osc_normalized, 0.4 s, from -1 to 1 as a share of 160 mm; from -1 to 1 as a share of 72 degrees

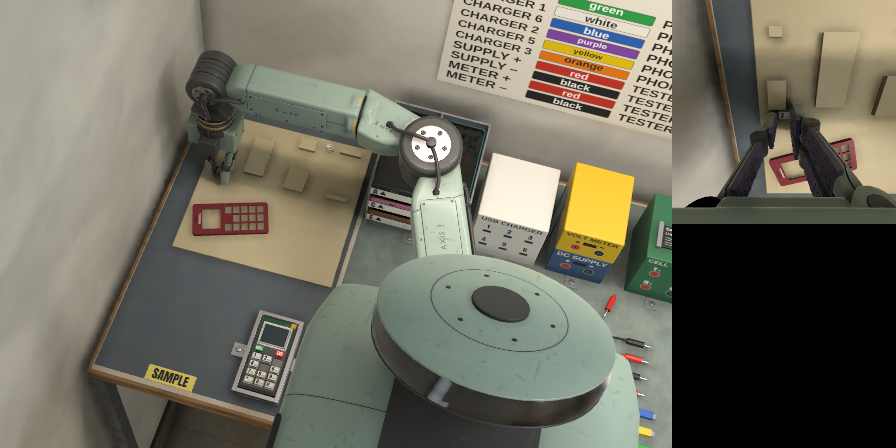R 600 471 31, 0 0 -100, 0 -100 0, 17. Base. Camera -330 93 1525, 50 9 -86, 26 -97 5

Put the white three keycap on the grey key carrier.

[-0.001, -0.001, -0.020, 0.000, 0.000, 0.000, 0.84, 0.000, 0.000, 0.000]
